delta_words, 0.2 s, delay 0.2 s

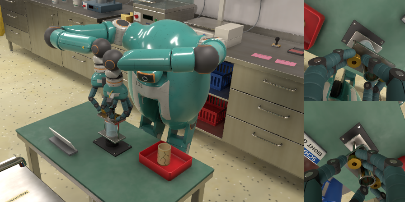R -168 608 1112, 3 99 -11, 98 0 22, 20, tips 0 -21 145, 12 10 144, -12 22 146. L -111 607 1043, 3 99 12, -98 0 22, 17, tips 0 21 144, 12 -6 143, -12 -22 146. Base. Camera 763, 1 46 89, 100 -3 0

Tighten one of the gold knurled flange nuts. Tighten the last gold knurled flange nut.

R left 5 near 4 ccw 52 open 7t500499500i500511502m500499500 L right 6 away 2 ccw 52 close 1t500500500i500500500m500501500 B500500500
